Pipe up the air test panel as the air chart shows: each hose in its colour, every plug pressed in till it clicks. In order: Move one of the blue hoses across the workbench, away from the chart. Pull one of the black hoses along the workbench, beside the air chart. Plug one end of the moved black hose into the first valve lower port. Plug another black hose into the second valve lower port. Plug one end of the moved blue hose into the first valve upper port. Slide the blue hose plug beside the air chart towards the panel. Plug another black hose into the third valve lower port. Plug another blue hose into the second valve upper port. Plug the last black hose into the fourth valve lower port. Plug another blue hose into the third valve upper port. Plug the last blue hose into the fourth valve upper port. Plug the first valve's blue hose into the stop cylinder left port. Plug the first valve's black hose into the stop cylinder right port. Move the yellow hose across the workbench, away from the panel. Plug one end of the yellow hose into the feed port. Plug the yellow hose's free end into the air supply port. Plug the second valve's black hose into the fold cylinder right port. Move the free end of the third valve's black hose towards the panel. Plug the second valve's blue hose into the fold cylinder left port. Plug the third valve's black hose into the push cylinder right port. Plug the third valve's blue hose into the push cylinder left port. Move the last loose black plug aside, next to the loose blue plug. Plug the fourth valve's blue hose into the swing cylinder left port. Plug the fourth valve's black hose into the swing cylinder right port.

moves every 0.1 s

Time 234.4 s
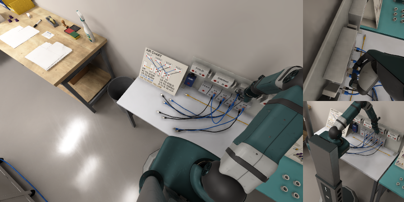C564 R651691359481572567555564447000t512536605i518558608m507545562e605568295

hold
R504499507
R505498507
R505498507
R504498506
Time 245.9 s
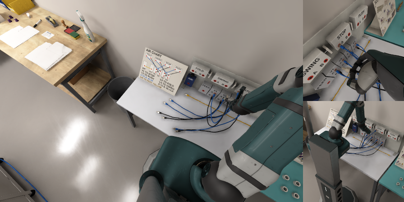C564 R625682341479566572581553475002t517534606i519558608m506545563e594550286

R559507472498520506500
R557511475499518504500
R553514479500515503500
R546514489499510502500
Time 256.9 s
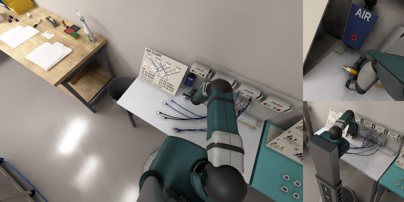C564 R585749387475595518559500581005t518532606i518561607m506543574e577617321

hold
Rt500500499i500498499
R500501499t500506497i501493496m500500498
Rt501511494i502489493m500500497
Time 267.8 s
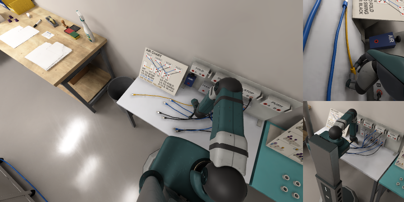C564 R600748362548587514473500596006t518532606i518562607m506543571e583613320

Rt501514494i502487494m500500498
Rt502515493i503486493
Ri502487494m500500497
Rm500500497
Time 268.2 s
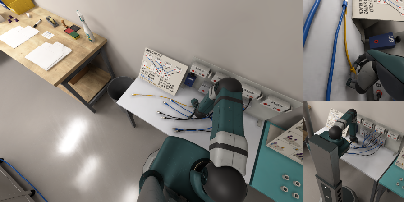C564 R600748362548587514473499596002t517534606i520559606m506543569e583613320

R500502499m500500497
Rm500500497
hold
Rm500500497
hold
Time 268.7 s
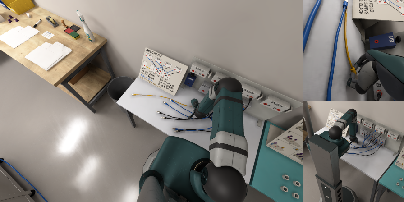C564 R600748362548587514473500596002t517535606i518559606m506543564e583613320

hold
R500502500502497496500m500501499
R500502500503493492500
R500503500503492490500
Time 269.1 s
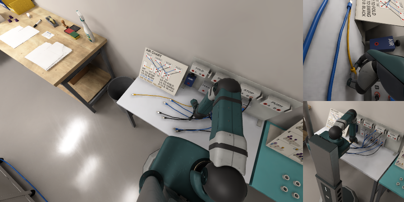C564 R600748362553583519467499594002t517535606i518559606m506544563e583614320

R500503499503493490500
R501502500502495494500
R501500500
R500496501
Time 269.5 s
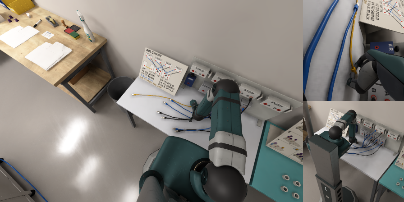C564 R600747362558578524462500592002t518535605i518559607m506544563e582616320

R500489503t502512494i502490495m500501499
R499478506499499499500t501507496i501494498
R498470508497497498500t501505497i500496499
R498470507492493496500
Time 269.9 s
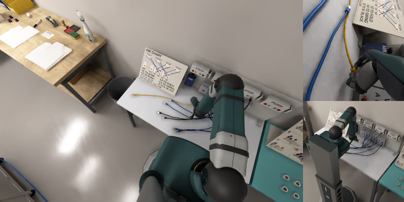C564 R599738365558578523459504591003t518534606i518559607m506545562e582607320

R499475505486490494500i501496498
R499480503481486492500t501507497i501495497
R500483501477482491500t500508496i501493496
R500484500475479492500t501509495i502492496
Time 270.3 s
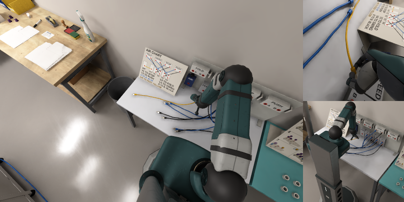C564 R599729365563576515442534574002t519535605i518559607m506545562e580593319

R500484501475478493500t501511495i502490496m500500501
R502487502478480495500t501512494i502489495
R505492506482484497500t501513493i502488493
R509500512488490499500t501511494i502489494
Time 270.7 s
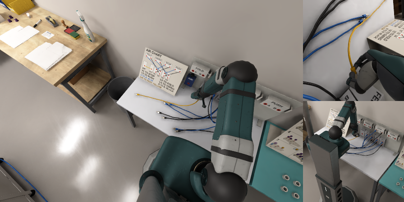C564 R601725367565575511429555544002t519535605i519559607m506545563e579587318

R512507518493495500500t500510495i501491495m500500499
R514511522497499500500t500508496i500493497
R514513523t500506497i500494498
R511510518500501500500t500505497i501495498
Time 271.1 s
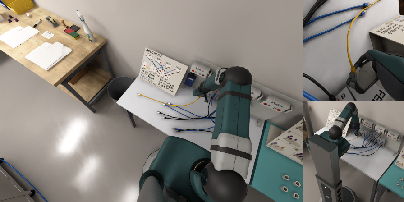C564 R606730376565575508428557540002t519535606i518559607m506545562e581596319

R507506511
R503503505
hold
hold
hold
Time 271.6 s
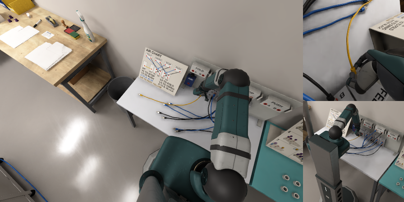C564 R608731378565575508429557540003t519535605i518559607m506545562e581599319

hold
hold
R501500501501499499500
R502500503501497499500
R502500504501496498500
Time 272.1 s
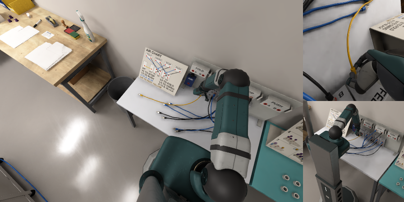C564 R608731379566574511428558539003t519535605i518559607m506545562e582599319

R502500504501496498500
R503500503501496498500
R503500503500496498500
R503500504
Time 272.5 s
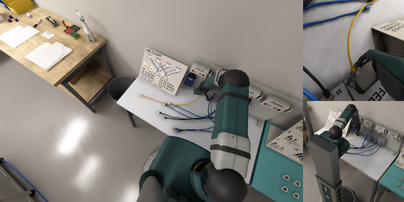C564 R609731380567573515428559535003t519535605i518559607m506545562e582600320

R503500505
R503500505
R503500504
R503500504
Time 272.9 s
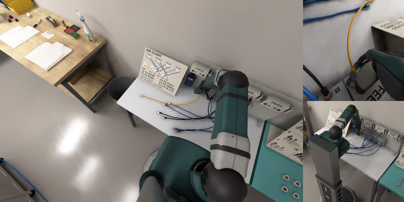C564 R611731382567573515428560535002t519535605i518559607m506545562e582602320

R503499505m500500501
R503499505t500507497i501493496
R503500506t500509496i501492495
R503500504t501510496i502491495
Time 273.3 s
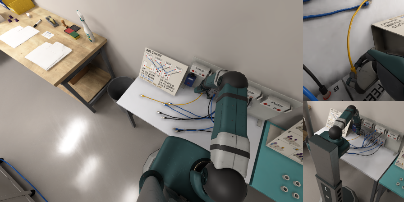C564 R611731384567573515428560535002t519535605i518559607m506545563e582603320

R500500500t500512494i502489494
Rt500513494i502488494
R500500500
hold
hold
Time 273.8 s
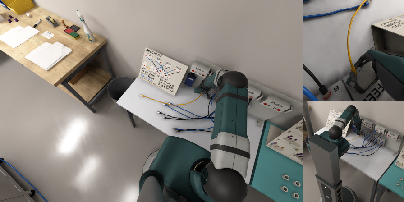C564 R611731383567572515428560535002t519536605i518559607m506545563e582603320

hold
R502499501
R503498503
R503497504
R504497505501501500500
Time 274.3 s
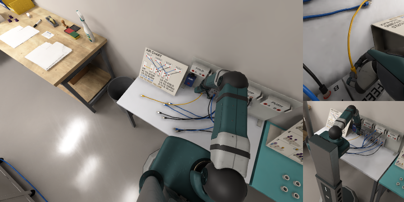C564 R612731384567573515428560535001t519536605i518559607m506545563e583603320

R504498506
R505498507
R505498508
R505498508
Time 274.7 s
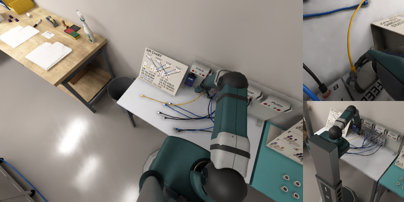C564 R612731385567573515428560535001t520537605i518560607m506545563e583603320

Rt499511494i503487492
hold
R503498504
hold
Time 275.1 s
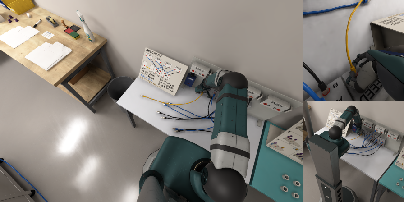C564 R613730385567572515428560536001t520537605i523559607m506545563e583604320

hold
R502499504
hold
R502499505
hold
R503499505
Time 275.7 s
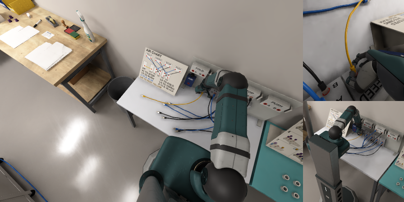C564 R613730386567572515428560536001t521537604i524559607m506545563e583604320

hold
R502499505
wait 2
R500500503t499510495
R499501501
R498501499
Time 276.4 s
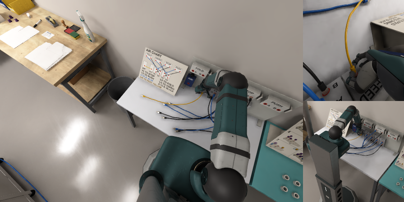C564 R613730386567572515428559536001t521536605i524559607m506545563e583604320

R497501498t499509496
Rt500503499i499497499
Rt501500500i500501500
Rt501498500i501504500
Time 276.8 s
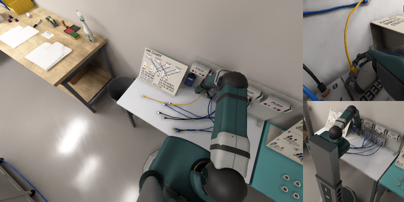C564 R612730385567572515428559536003t520535605i523559608m506545563e582603320

R499501499t500496499i501505499
Rt499493501i498506500m500499505
Rt497493502i496505501m500498507
Rt497496502i495503501m500498508
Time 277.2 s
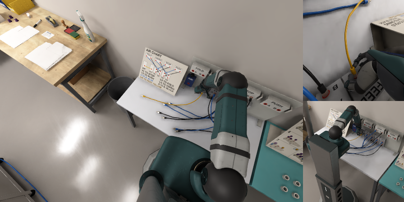C564 R612731385567572515428559536013t519527606i521566608m506544569e582604320

Rt498499500i497501500m500500506
R498498497500499500500i498500500m500500504
R496496494
R492490489500499500500i499500500
